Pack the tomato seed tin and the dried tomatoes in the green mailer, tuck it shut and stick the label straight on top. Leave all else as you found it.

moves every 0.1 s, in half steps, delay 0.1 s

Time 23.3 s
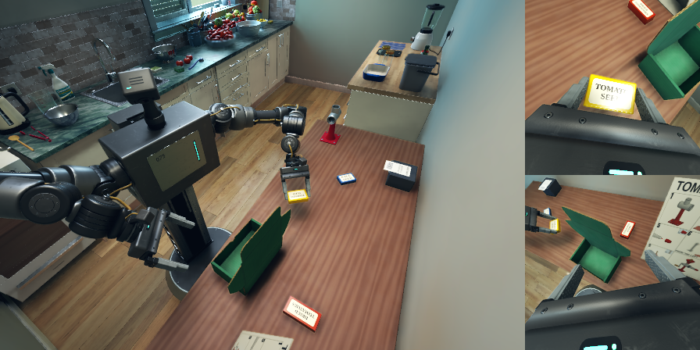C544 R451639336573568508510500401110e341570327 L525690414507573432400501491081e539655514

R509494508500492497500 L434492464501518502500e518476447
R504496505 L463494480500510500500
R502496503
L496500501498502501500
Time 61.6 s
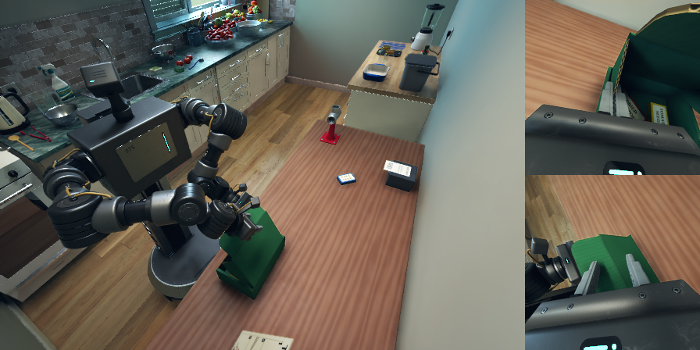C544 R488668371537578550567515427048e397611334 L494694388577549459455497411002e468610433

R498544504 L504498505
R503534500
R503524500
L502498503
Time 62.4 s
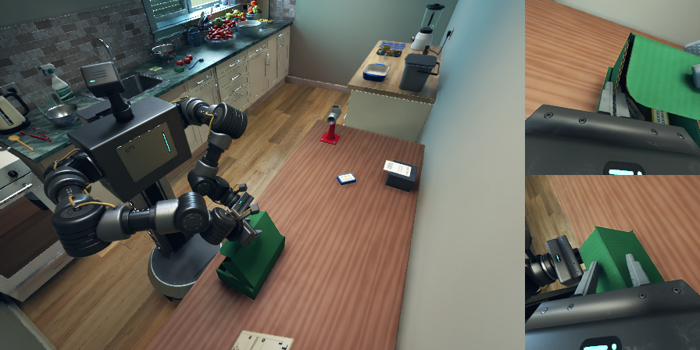C544 R488675372537578550567515427048e397614333 L495694389577549459455497411006e469610434

hold
hold
L497502502502500503500
L491504504504500509500e502484509
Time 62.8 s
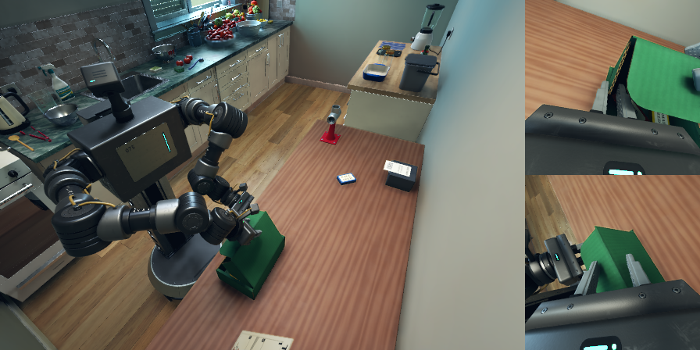C544 R487675372537578550567515427048e397614333 L494694389577550460455497411016e469609434

L479508515511502522500e512468526
L467512529520504537500
L473514550527506547500
L496510572533510551500
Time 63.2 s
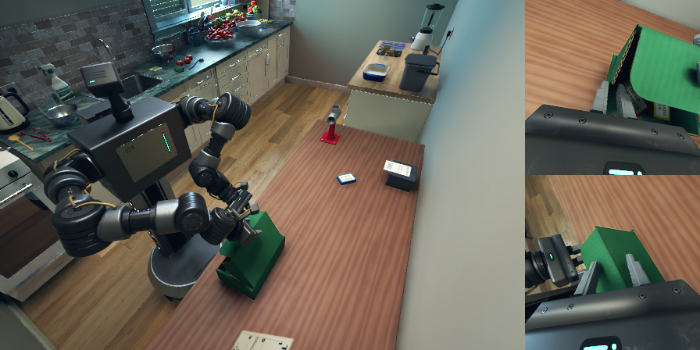C544 R487675372537578550567515427048e397614334 L489696394563570466454498411016e476602444

R501508502496502498500 L525504571529520546500
R497510502495502496500 L549502549521532535500
R494512505494502492500 L568502514510544520500
R489516506493502488500 L578504482502556509500e556532605
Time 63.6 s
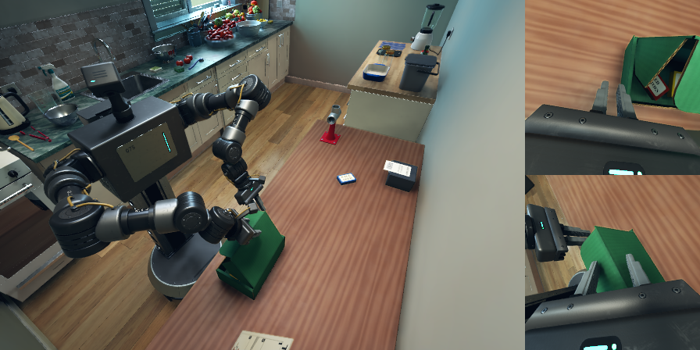C544 R487676373539578548567512427048e395615332 L497697404538587468438499422016e493602471

R488518507492502486500 L585504460494562502500
R488516507492502486500 L586502451490564497500
R488516507490502487500 L586502451489564496496
R488518507489502486500 L586502451489566496500
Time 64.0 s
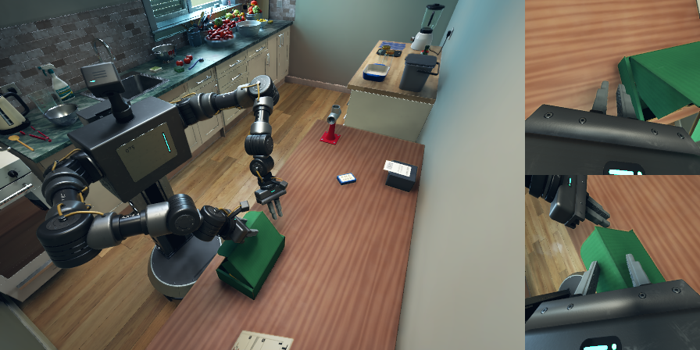C544 R484678374547577544567502426048e390617327 L513697395521585452411496455016e500610485

R488520507491502484500e480506483 L575506450490564497500
R488520507491502484500 L555510444489566498497e506552471
R489522506491502484500 L523516433489566498500e498554447
R491522504491502484500 L490522423488564497497
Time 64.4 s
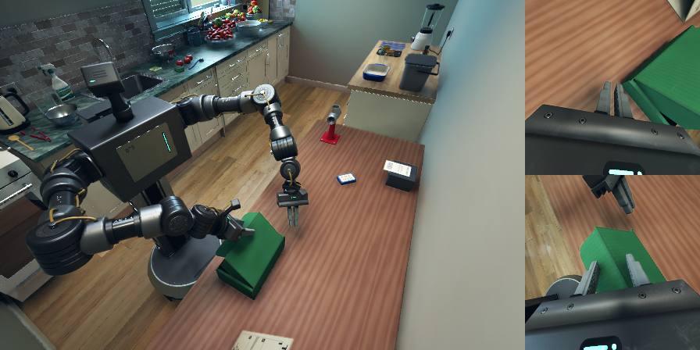C544 R481681376555574539566490426048e386618324 L524698384497581442400495498008e502620480

R491522504491500484500 L464526417489562496500
R491522504490500483500 L452528419490562497500
R491522504489502486500 L448526424492556499500
R492522503491502484500 L449526438493544498500
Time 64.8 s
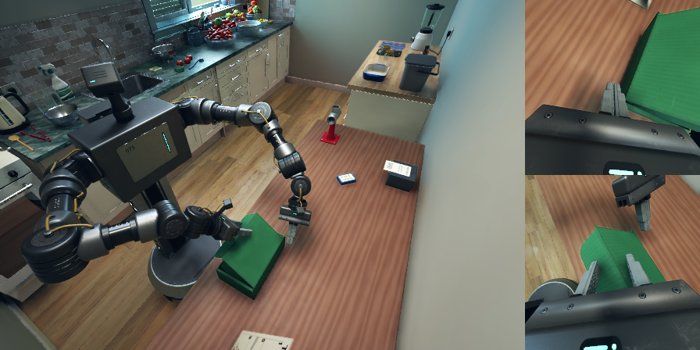C544 R479685377563570535564478427048e384622321 L516703369474577442408498540000e496630461

R496520501492502489500 L451522457496528498500
R502518499 L458516477
R510516493 L470510487
R516516491504500505500 L486504495498500501500
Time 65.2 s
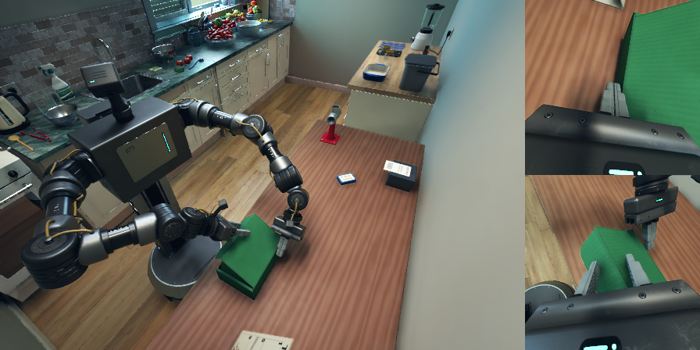C544 R478688378566568532563473427048e383624320 L507707362468577445414500551000e492633455

R519516488506500511500 L496504498
R519516488507502512500
R516514491507502512500
R511510492504502509500
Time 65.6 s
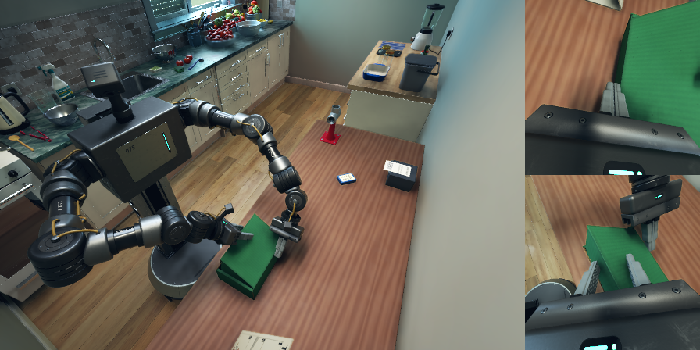C544 R481689376561571536566481427049e386625322 L507707362467576444414500551000e492633455

R510510493502502506500
hold
R507510492501504502500
hold
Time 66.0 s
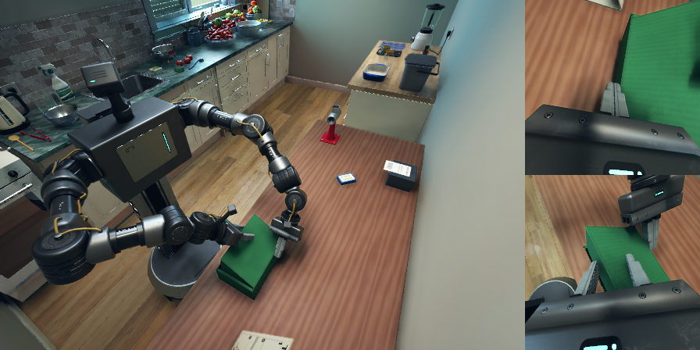C544 R481690376559572537566484427049e386625322 L507707362468576444414501551000e492633455

R505508494
hold
hold
R504510495499502498500
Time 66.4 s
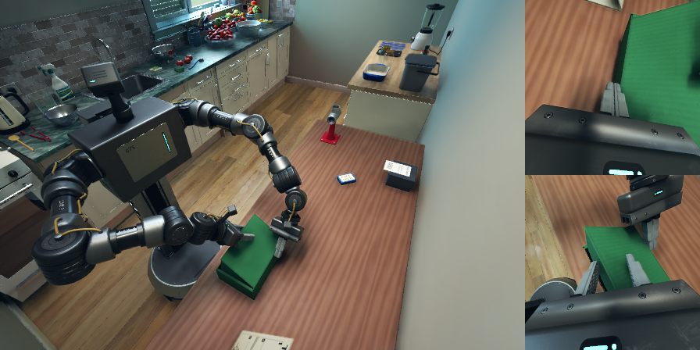C544 R481690376559572537566484426049e386625322 L507707362467576444414500551000e492633455

R502514496496502495500
R499520498490502487500
R496526501488502484500
R496526501490502487500
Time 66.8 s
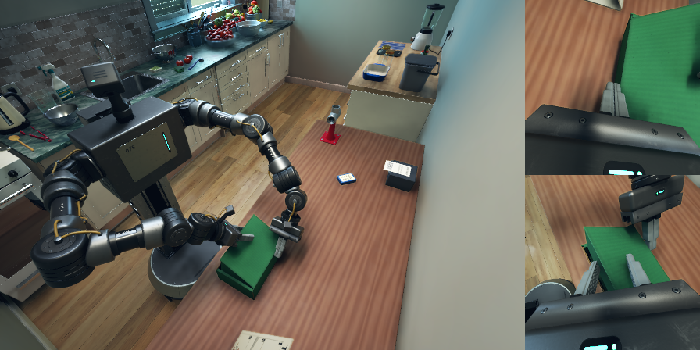C544 R480692377564569534564476427049e385627321 L507707362467576444414500551000e492633455

R496524501498502497506
R497520500509502516500
R497520500519502533500
R499520498524502542500
